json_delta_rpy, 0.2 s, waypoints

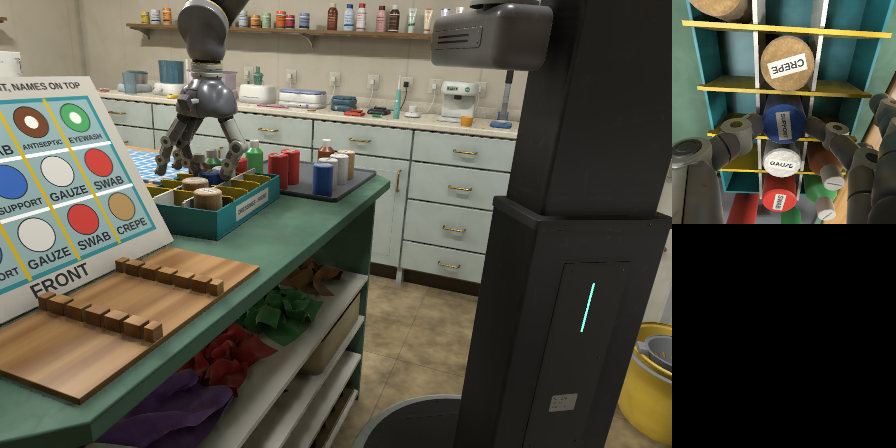R 270 570 890, 0 0 -100, 42 91 0, 41, tips 0 -33 175, 30 95 176, 0 31 178, -30 95 177. Base. Camera -705 506 1109, 93 -19 -33, -19 -98 5

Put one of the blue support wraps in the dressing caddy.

{"arm": {"position": {"x": -0.2, "y": 0.5, "z": -4.9}, "rotation": {"roll": 0.2, "pitch": -0.1, "yaw": 0.1}, "grip": 0.18, "thumb": {"thumb_x": 0.0, "thumb_y": 22.0, "thumb_z": -7.0}, "index": {"index_x": 0.0, "index_y": -0.4, "index_z": 0.2}, "middle": {"middle_x": 0.0, "middle_y": -33.6, "middle_z": -12.6}, "ring": {"ring_x": 0.0, "ring_y": -0.4, "ring_z": 0.2}}}
